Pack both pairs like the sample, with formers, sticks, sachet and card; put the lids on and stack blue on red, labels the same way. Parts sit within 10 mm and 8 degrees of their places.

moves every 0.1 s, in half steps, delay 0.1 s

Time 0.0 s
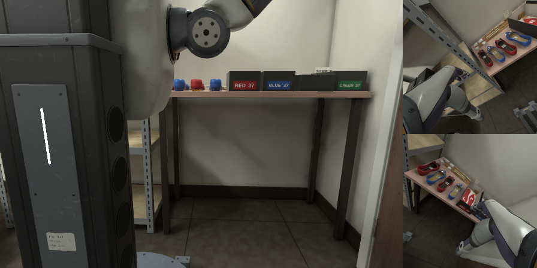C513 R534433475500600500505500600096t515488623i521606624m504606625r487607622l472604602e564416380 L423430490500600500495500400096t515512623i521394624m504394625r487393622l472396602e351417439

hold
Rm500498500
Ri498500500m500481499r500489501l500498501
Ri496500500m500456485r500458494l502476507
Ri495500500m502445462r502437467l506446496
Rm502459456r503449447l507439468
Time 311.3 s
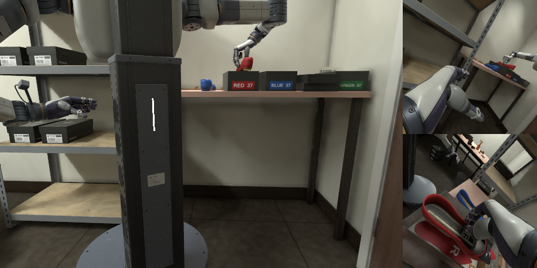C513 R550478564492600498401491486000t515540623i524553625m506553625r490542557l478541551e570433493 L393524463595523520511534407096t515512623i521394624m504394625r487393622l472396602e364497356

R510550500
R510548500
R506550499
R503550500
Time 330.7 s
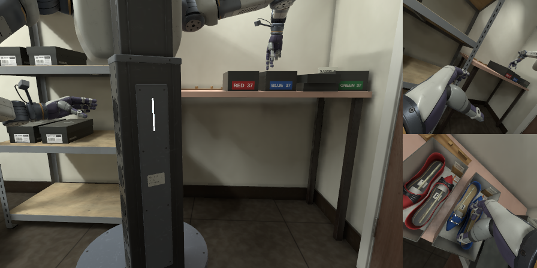C513 R590474558498591459504541591078t521504627i524606624m506587625r490539564l479538557e571419477 L393524463595523520511534407096t515512623i521394624m504394625r487393622l472396602e364497356

Rr500501501
Rt499501500i500498501m500502500r500501501l500501501
R488492496506500499500t500515501i500483501m500488500
R467478491513500499500t500516501i500484501r500500501
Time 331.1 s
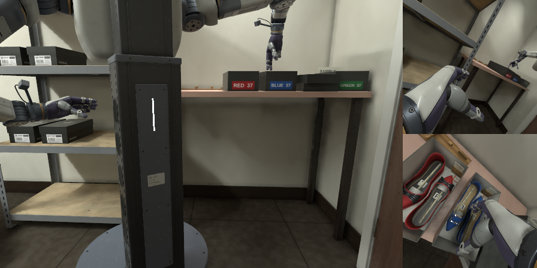C513 R590474558498591459504541591096t515489623i524606624m506605625r490540565l479539559e571419477 L393524463595523520511534407096t515512623i521394624m504394625r487393622l472396602e364497356

R443464484520500499500t500513500i500488500m500488500
R427454478524500500500t500512500i500489500m500488500
R431456480523500499500t500513500i500487500m500488500
R444466485518500498500t500507500i500489500m500488500
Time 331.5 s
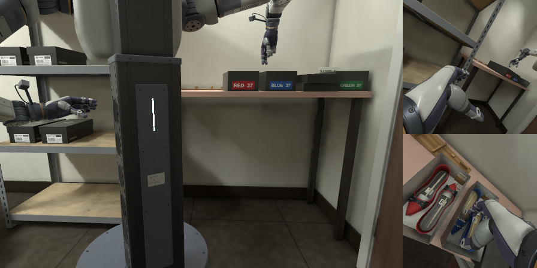C513 R580468556499595470505530595067t515506624i524588625m506588625r490540566l478539560e571417466 L393524463595523520511534407096t515512623i521394624m504394625r487393622l472396602e364497356

R467482491512500501500t500504500i500495500m500495500
R487492498t500503500i500498500m500496500
Rt500499500m500499500
Rt501507499i500495499m500495499r500500499l501500499
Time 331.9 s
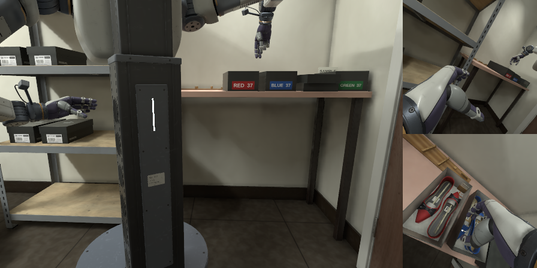C513 R572463554499598480505521598048t515515624i524577625m506578625r490540566l478539560e570416459 L393524463595523520511534407096t515512623i521394624m504394625r487393622l472396602e364497356

Rt501500500i500499500m500499500r500501500l501500500
Rt501508499i500497500m500496499r500500499l500500499 B500500499
Rt500499500i500502500m500501500r500500501l500500501 B500500494
Ri500502500 B500500484
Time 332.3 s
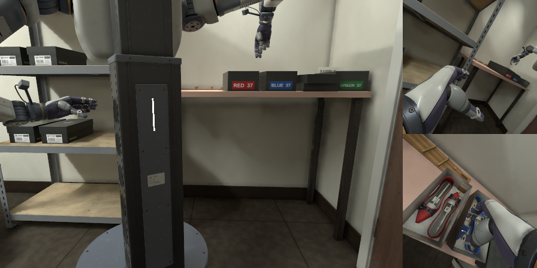C513 R572463554499598479505521598041t516518624i524574625m506575625r490541566l479539559e570416459 L393524463595523520511534407096t515512623i521394624m504394625r487393622l472396602e364497356

B500500473
R501500498 B500500462
B500500452
B500500443
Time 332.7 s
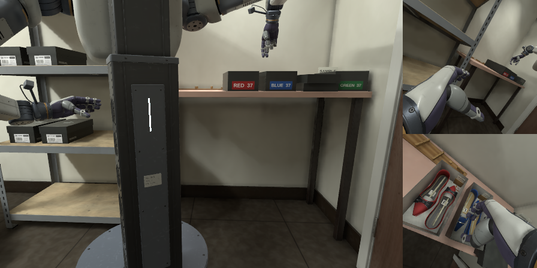C513 R581463545497598479511521597043t515518624i524576625m506576625r490540567l479539560e572416450 L395524466596523513504534406096t515512623i521394624m504394625r487393622l472396602e360497362

B500500434
B500500428
B500500422
B500500418
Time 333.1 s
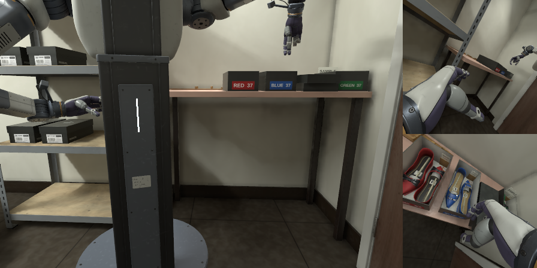C513 R600463520494598480528521594043t515518624i524576625m506576625r490540567l479539560e574416428 L404524475597523495488534407096t515512623i521394624m504394625r487393622l472396602e350497379

B500500417
B500500416
B500500416
B500500418
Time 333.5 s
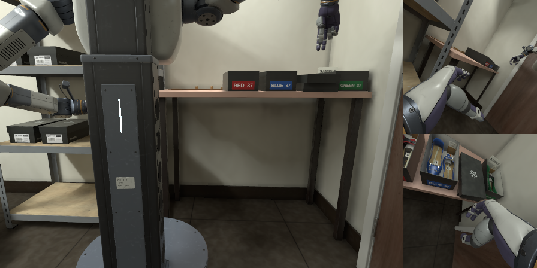C513 R618463481489598482550521584043t515518624i524576625m506576625r490540567l479539560e571416398 L416524484593523473466534412096t515512623i521394624m504394625r487393622l472396602e341497404

B500500421
B500500426
B500500433
B500500442
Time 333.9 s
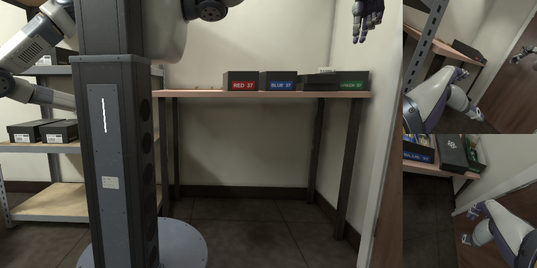C513 R626463442485598485568521571043t515518624i524576625m506576625r490540567l479539560e562416371 L431524490585523452447534422096t515512623i521394624m504394625r487393622l472396602e339497429

B500500451
B500500459
B500500469
B500500481
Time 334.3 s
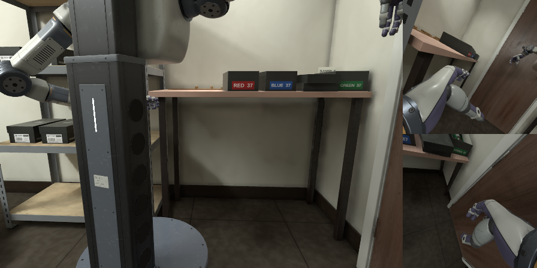C513 R626463415483598488577521560043t515518624i524576625m506576625r490540567l479539560e552416355 L440524492577523440436534431096t515512623i521394624m504394625r487393622l472396602e341497445

B500500492
hold
hold
hold
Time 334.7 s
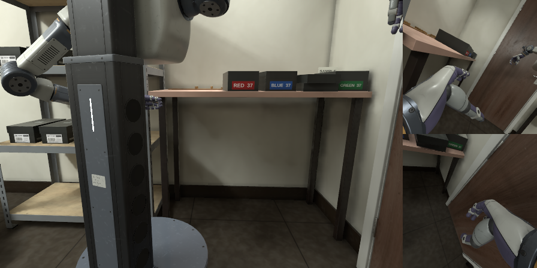C513 R626463409483598488579521557043t515518624i524576625m506576625r490540567l479539560e550416351 L443524492575523438434534433096t515512623i521394624m504394625r487393622l472396602e342497449

R503500500
R507502500496496495500
R514502500493492490500
R523502502489490485500
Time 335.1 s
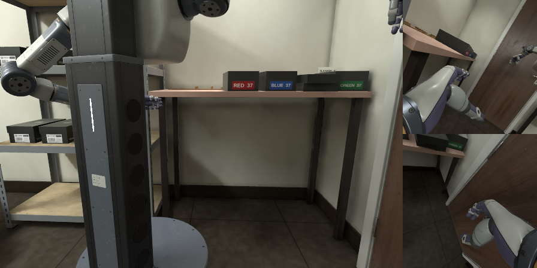C513 R627464409484598487579520558043t515518624i524576625m506576625r490540567l479539560e550416352 L442524492575523438434534433096t515512623i521394624m504394625r487393622l472396602e342497449

R532502503488486479500
R538502505482480473500
R546500508478476469500
R552496513472470463500
